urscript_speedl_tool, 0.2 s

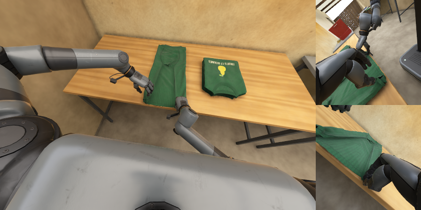R 129 623 325, 0 98 22, 4 -22 98, 0, tips 16 29 123, 23 42 122, 6 43 122, -13 47 121. L -82 528 369, 8 100 -2, -95 9 29, 35, tips 16 -21 123, 26 -73 125, 6 -73 124, -15 -73 121. Base. Head 9 62. Camera 641, 0 88 47, 100 0 0

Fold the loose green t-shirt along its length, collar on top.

speedl(in_tool([0.000, 0.002, 0.005, 0.00, 0.00, 0.00]), a=5) # right
rq_move(255) # right
set_thumb([0.003, 0.007, -0.005]) # right
set_index([0.000, 0.000, 0.000]) # right
set_middle([0.000, 0.000, 0.000]) # right
set_ring([0.000, 0.000, 0.000]) # right
speedl(in_tool([0.001, 0.002, -0.003, 0.00, 0.00, 0.00]), a=5) # left
rq_move(161) # left
set_thumb([0.000, 0.000, 0.000]) # left
set_index([0.000, 0.000, 0.000]) # left
set_middle([0.000, 0.000, 0.000]) # left
set_ring([0.000, 0.000, 0.000]) # left
set_base([0.000, 0.000, 0.00])
set_head([0.00, 0.00])
